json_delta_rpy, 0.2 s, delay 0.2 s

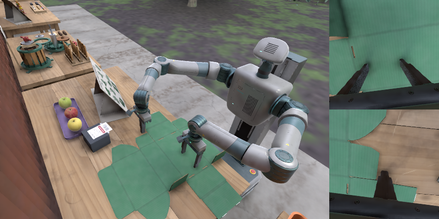R 695 -254 12, 0 0 -100, 0 -100 0, 0. L 579 55 15, 1 0 -100, 0 -100 0, 95. Base. Camera 1055 445 868, -45 -61 -66, -83 56 5

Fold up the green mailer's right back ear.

{"right": {"position": {"x": 3.0, "y": 15.0, "z": -0.4}}, "left": {"grip": 0.75}}
